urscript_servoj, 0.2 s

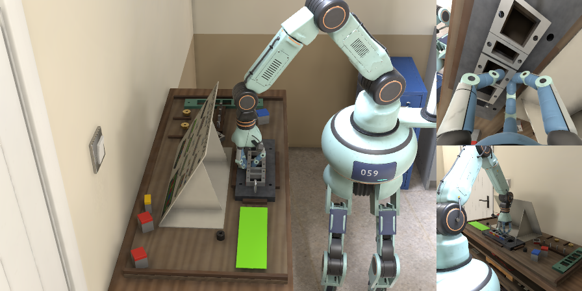R joints 68 31 110 13 39 12, 161 -431 50, 1 3 -100, 0 -100 -3, 11, tips 0 -18 146, 8 9 143, -7 9 143. Torso joints 287. Base. Camera 1689 -372 1165, -82 -8 -56, -8 100 -3
servoj([1.1930, 0.5337, 1.9193, 0.2210, 0.6780, 0.2075])
rq_move(234)
set_thumb([0.000, -0.018, 0.146])
set_index([0.008, 0.009, 0.143])
set_middle([-0.007, 0.009, 0.143])
set_torso([0.287])
set_base([0.000, 0.000, 0.0000])

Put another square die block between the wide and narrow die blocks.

servoj([1.2009, 0.4929, 1.9135, 0.2086, 0.7247, 0.1980])
set_thumb([0.000, -0.018, 0.145])
set_index([0.009, 0.009, 0.143])
set_middle([-0.009, 0.009, 0.143])
